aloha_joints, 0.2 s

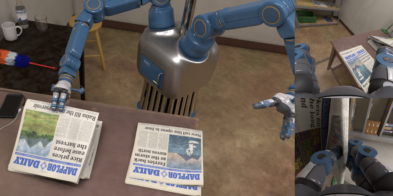R joints 25 90 49 66 -135 -6 45, 708 38 926, 63 69 -35, 24 26 94, 0, tips 0 -11 118, 15 12 121, -15 11 121. L joints 86 27 -17 100 83 86 -34, 171 649 1091, 95 6 -31, 18 -91 36, 115, tips 0 72 116, 15 -71 117, -15 -71 117. Torso joints 255. Camera 1031 900 1833, -50 -53 -68, -78 62 10
[1.498, 0.473, -0.289, 1.744, 1.444, 1.498, -0.599, 1.00, 0.000, 0.072, 0.116, 0.015, -0.071, 0.117, -0.015, -0.071, 0.117, 0.445, 1.564, 0.849, 1.159, -2.348, -0.099, 0.779, 0.00, 0.000, -0.011, 0.118, 0.015, 0.012, 0.121, -0.015, 0.011, 0.121, 0.255]

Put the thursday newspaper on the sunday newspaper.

[1.498, 0.474, -0.289, 1.743, 1.445, 1.498, -0.599, 1.00, 0.000, 0.072, 0.116, 0.015, -0.071, 0.117, -0.015, -0.071, 0.117, 0.445, 1.523, 0.746, 1.203, -2.314, -0.077, 0.805, 0.00, 0.000, 0.005, 0.108, 0.015, 0.000, 0.115, -0.015, -0.002, 0.115, 0.255]
